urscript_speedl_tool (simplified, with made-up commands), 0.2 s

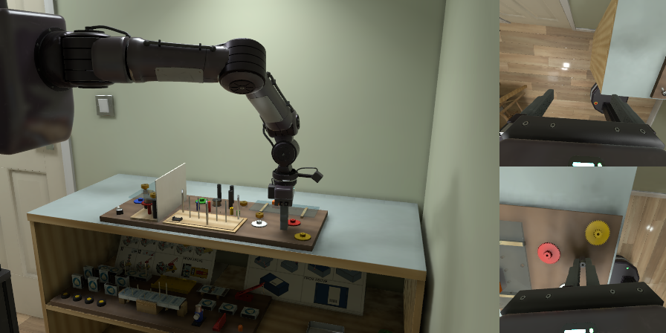R 95 456 1098, 0 100 0, -15 0 -99, 10. L -798 207 1456, 0 100 0, 95 0 -32, 110. Base. Camera 497, 0 25 97, 100 0 0

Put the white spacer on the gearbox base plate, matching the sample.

right: speedl(in_tool([-0.044, -0.008, -0.146, 0.00, 0.00, 0.00]), a=5)
right: rq_move(255)
left: speedl(in_tool([0.000, 0.000, 0.000, 0.00, 0.00, 0.00]), a=5)
left: rq_move(0)
set_base([0.000, 0.000, 0.00])
